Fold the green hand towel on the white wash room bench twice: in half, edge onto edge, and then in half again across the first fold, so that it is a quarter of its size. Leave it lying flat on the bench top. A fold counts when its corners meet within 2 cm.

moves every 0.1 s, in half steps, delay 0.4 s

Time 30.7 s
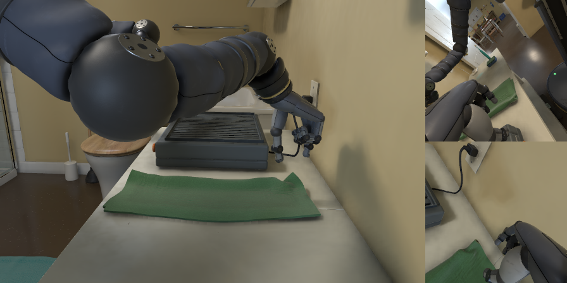C517 R540554406503600501593497537032t515515625i515579626m506544574r490540566l479539560e480512324 L455540451511598482503518598032t515486624i515421625m506457574r490460566l479461559e378498498

R498508498504526502500 L500506504
R500506498504518502500 L500504502502502500500
hold
R500500500500502500500 L500500498502500500500
hold
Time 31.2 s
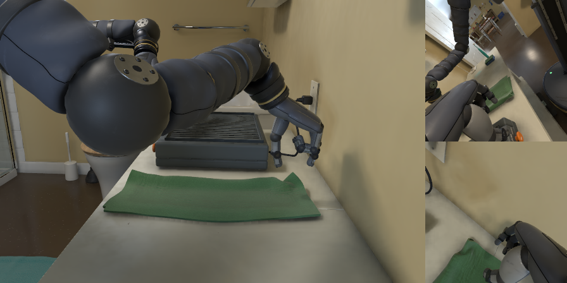C517 R540557403500600507600499506032t515515625i515579626m506544574r490540566l479539560e477516327 L454540455510598483502516599032t515486624i515421625m506457574r490460566l479461559e377497499

hold
R478502498 L500502492t500495500i500504500
R454504495498500498500 L502506480t500494500
R426504493498502496500 L504512468t501484498i501514498m500500498r500499498l500500498
R406506491498502494500e479508466 L507514460502502500500t500497500i500503500m499500500r500499500l500501500
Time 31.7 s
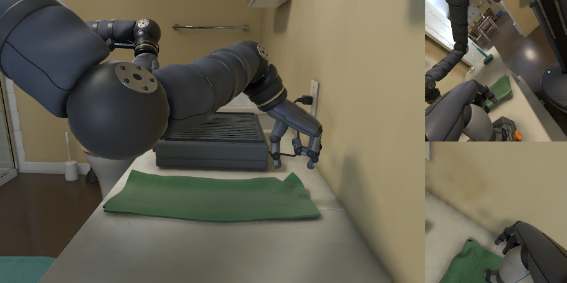C517 R540558403500600508600500497032t515515625i515579626m506544574r490540566l479539560e477517328 L454541455509598485503515599032t515486624i515421625m506457574r490460566l479461559e377497499

R398506490496500494500 L509516456t500503500i500498500m500500501r500500501l500500501
R398506490496500496500 L509518456502502498500i499495501m500500501l500500501
R398508490498500496500 L509518456e516506486
R398510490498500494500 L509518456e518504486
R398510490496502494500 L509520456502502500500
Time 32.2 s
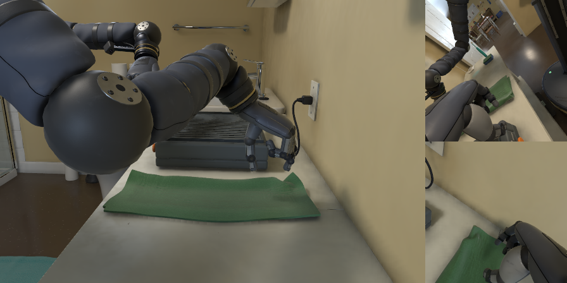C517 R526559402504600507600497497032t515515625i515579626m506544574r490540566l479539560e473519322 L455543449509598485504514599015t516474624i516431624m506457573r490459565l479461558e379499497

R400510491496502496500 L509522456
R400512493496500496500 L509526458
R398514492496500494500e468528508 L509528458502502498500
R398514490496500492500 L507532456
R402516491496502492500 L507538458502502498500
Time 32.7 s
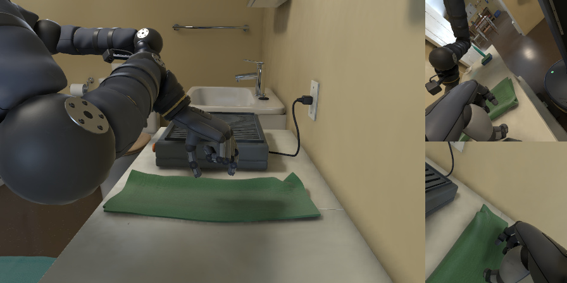C517 R498561399510599505599491496032t515515625i515579626m506544574r490540566l479539560e465524317 L458548437510599487505513599024t515481624i515426625m506457574r490460566l479461560e384501492

R414518493496502494500 L507542462502502500500
R428518495496500494500e442538509 L506538470502502500500
R446516495496500494500e436534503 L504536478
R462514497e444524499 L502530484500502498500
R480508500498500498500e468512500 L502516492
